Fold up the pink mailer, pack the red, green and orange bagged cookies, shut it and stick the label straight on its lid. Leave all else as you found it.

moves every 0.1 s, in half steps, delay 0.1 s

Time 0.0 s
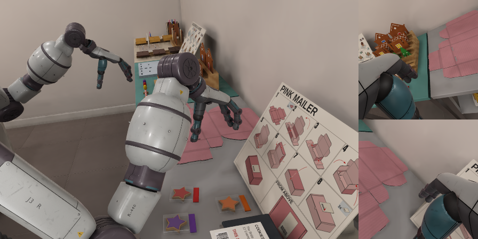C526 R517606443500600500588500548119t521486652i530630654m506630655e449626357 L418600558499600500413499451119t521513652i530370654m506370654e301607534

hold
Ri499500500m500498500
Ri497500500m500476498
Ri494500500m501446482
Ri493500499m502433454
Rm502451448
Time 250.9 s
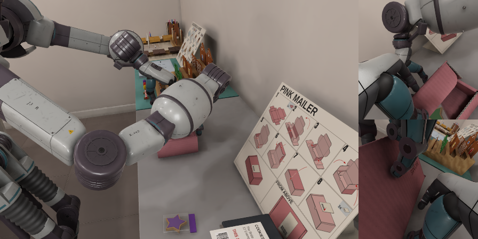C526 R505629495490599498485500599035t522520653i522596655m509554593e445591389 L477606493507600498402507519027t522475653i522410655m508446593e419573608

L500510500
L504506500500500500500
hold
L502504502t499496500i500502500
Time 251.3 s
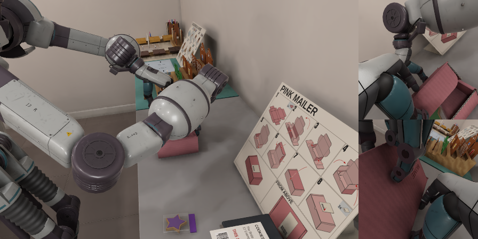C526 R504629495490599499485500599035t522520653i522596655m509554593e444592388 L476607492511599498402511519028t522476653i522409655m508446593e416576609

L500506500498502496500i500502499
L498512498497502490500
L496518498497500484500t499496499i500503499
R500500500 L494520496497500480500
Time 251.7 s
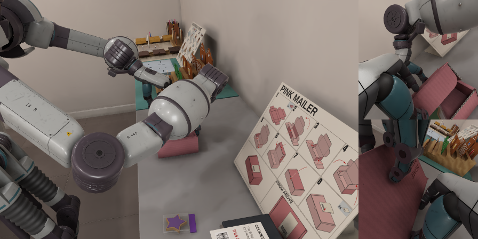C526 R503629495490599499485500599035t521520653i522596655m509554593e444592388 L476608492516599496403516520026t521474654i522410654m508446593e415577610

L492522495497500480500t500497499i500502500
L488526497495500480500i500500501
L488528499495500480500t501495499i500503500m500500499
L488528501495500482500t501494499i500504499m500500496e465526512
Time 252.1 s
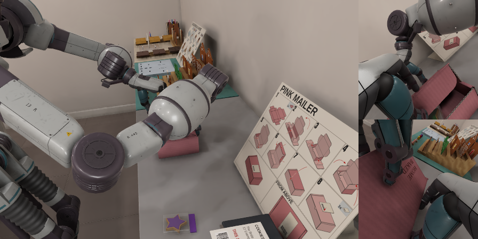C526 R503629494490599499485500599035t521519653i522596655m509554593e444592388 L474613491532595494407533519025t520473653i522410655m508446593e407585612

L488526501497500484500e469522510
L488526499499500486500m500500496e472522506
L490522499500500496500t501496500i501505500m500500496e486514501
L494516498503500514500m500500496e510496495
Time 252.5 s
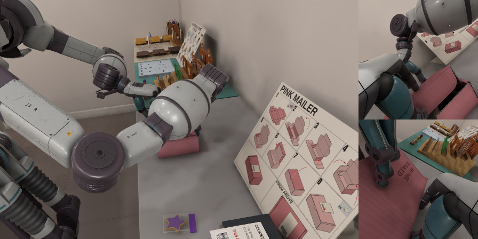C526 R503629495490599499485500599035t521519653i522596655m509554593e444592388 L471617491540591492411541518024t521472653i522409654m508446587e402589614

L498510498505500520500m500500496e523488491
hold
Lt499496499
Lt499497499i501504499m500499499
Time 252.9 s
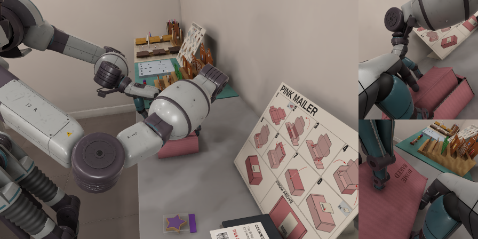C526 R503629494490599499485500599035t521519653i522596655m509554593e444592388 L471618491533594494408533519025t522473653i522409655m508446584e404587613

Lt498498500i500503500
R507486480500502498500t500505500i500496500 L500502498501500508500t498499500i500502500m500500501
R522460447502504496500t500508500i500493500e497476458 L498502496505500520500t499497500i501505500m500501502
R527442420506508494500t500511500i501490500e486470435 L498504494508500531500i501505499
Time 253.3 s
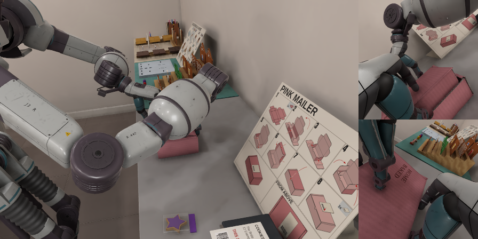C526 R504627492491600499486500599032t521522653i522594655m509554593e443592387 L470618491529596494406529519027t521474653i522408655m508445584e405587612

R522440407511512493500t500511500i501489500e471476420 L496506494508500537500t500496499i500504499
R506450402515518491500t500510500i501494500 L494510494507500539500m500500501
R493464399518524493500t500502500i501494500 L498510496508502537500t500499500i500502500m500500502
R483476397520530495500t500503500i501495500 L500510498508502533500t500504500i500500501m500499508
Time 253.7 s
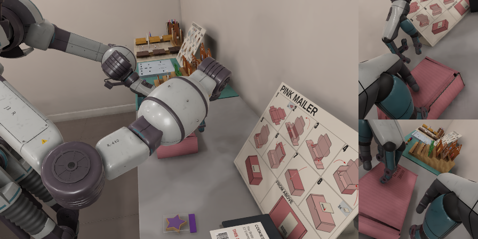C526 R508615472497600508497492600014t521535653i523584655m509554592e437587370 L468620490504600499402504520021t521470653i522410654m508446585e413583608

R481480397522532495500t500503499i500494499 L502510498508500533500m500500507e532482476
R485486417518526495500t500499500i500499500 L502510498506500524500t500503500i500501500m500500503e525486482
R493494457t500501500i499500500 L500508500503500512500i500502500m500500502
R502502504500500500500t500506499i501493499m500500499 L502500502500500500500
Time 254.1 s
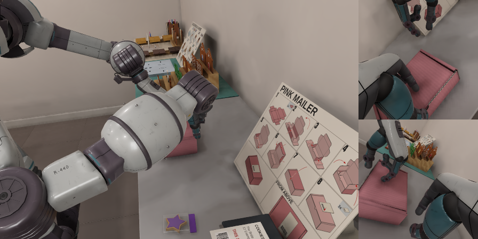C526 R504611453504598522516478596011t521535653i523579655m509554593e417585348 L468620489485599503403484520026t521474653i522409655m508446592e419580603

Rt502517496i503483495m500500496
Rt502523493i504477492 L502502502
Rt502519494i503484494m500500496
Ri501492497m500500496
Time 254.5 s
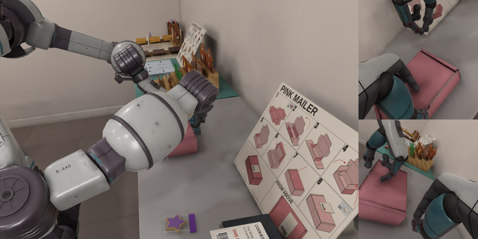C526 R506611456504598521515479597000t523549650i526564651m509554589e418586349 L469621490486599503403485520025t521474653i522411655m508446593e419580604

Rt499488503i498514504m500500504
R497500486502504498500t499486503i498515504m500500506 L500504500i500499499
R494500464506510496500m500499504 L500506500500500502500
R489498447510516495500i499506501m500500502 L498508498500500504500
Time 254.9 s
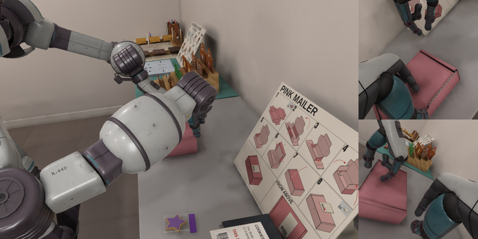C526 R505611453505597522516478596005t522540652i524577655m509554592e417585348 L468621489486599503403485520025t521474653i522411654m508446593e419580603

R488498443512516493500 L498510496502500504500
R486502435513518489500 L496512498502500504500
R485508427515522487500e411456428 Li499498501
R485508423515524485500e409444428
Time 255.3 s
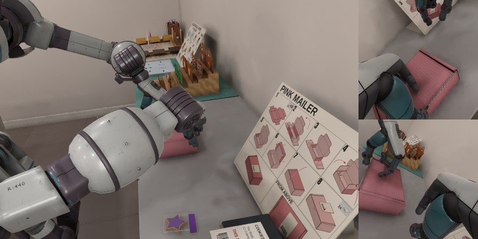C526 R502611439517594530529466590010t522536653i523580655m509554593e398579333 L468621489485599503403484520025t521474653i522411654m508446593e419580603

R487506427513524485500
R488508433513522485500 Li499498501
R490508439513520487500 L498512498
R490508445511518489500 Li499498501
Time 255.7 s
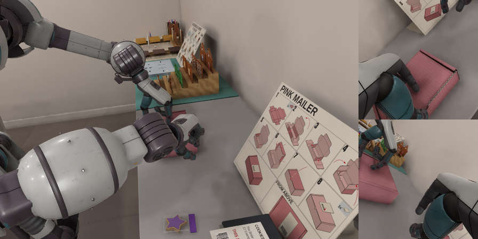C526 R500611424532588535538454580010t522536653i523580655m509554593e381570322 L468621489485599503403485520025t521474653i522411654m508446593e419580603

R491506447511516489500
R491506447511516489500t500501500 Li499497501
R489508447511518489500 Li499496501
R490506445511518487500e419558515
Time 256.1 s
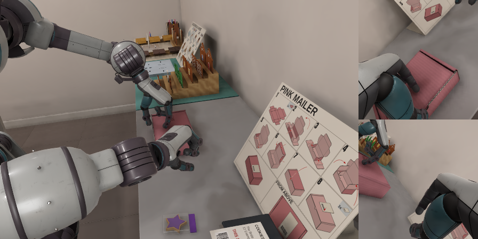C526 R498612413544582537544445571010t522537653i523580655m509554593e367571320 L468621489485599503403485519025t521474653i522411655m508446593e419580603

R490508439513520487500
R489510429515524485500
R487510419515528481500 Li499495501
R484512415517528481500e398610581
